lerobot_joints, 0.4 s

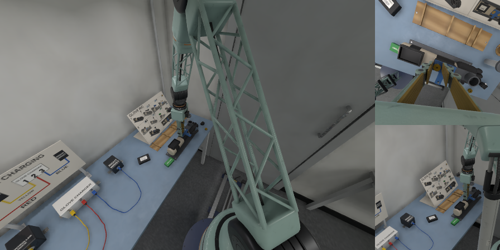R joints -6 42 115 -1 23 129, 719 70 145, 0 -1 -100, 84 -54 0, 33. Torso joints 223. Base. Head -14 44. Camera 60 190 857, 70 -18 -69, -25 -97 0
{"j1.pos": -6.0, "j2.pos": 42.4, "j3.pos": 115.1, "j4.pos": -0.9, "j5.pos": 22.7, "j6.pos": 129.5, "grip.pos": 19, "t1.pos": 223.3, "forward.pos": 0.0, "left.pos": 0.0, "turn_left.pos": 0.0, "pan.pos": -14.4, "tilt.pos": 43.8}

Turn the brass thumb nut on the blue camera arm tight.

{"j1.pos": -6.0, "j2.pos": 42.3, "j3.pos": 115.6, "j4.pos": -1.0, "j5.pos": 22.0, "j6.pos": 92.1, "grip.pos": 19, "t1.pos": 223.4, "forward.pos": -0.1, "left.pos": 0.0, "turn_left.pos": 0.0, "pan.pos": -14.4, "tilt.pos": 43.8}
